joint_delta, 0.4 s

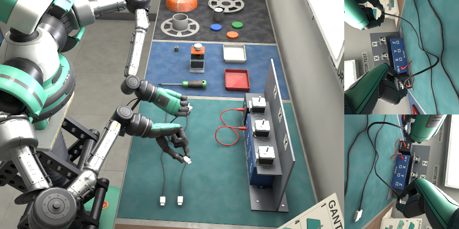R joints 58 52 -77 132 2 -79 16, 477 -143 992, 60 -54 -59, 68 73 2, 2, tips 15 36 124, 16 60 125, 7 46 63, -10 43 56, -22 41 51. L joints 103 31 -127 126 14 -83 56, 472 99 961, 58 56 -59, -71 70 -4, 2, tips 15 -35 123, 16 -59 125, 7 -45 63, -10 -42 56, -22 -42 51. Torso joints 308. Base. Camera 499 -865 1840, -6 73 -68, 100 7 0

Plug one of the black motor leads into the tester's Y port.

R550577519438638781360498t505534483i506465481m500500500r500500500l500500500 L503477487414417721456498t505469485i505532483m500500500r500499500l500500500 B500500500
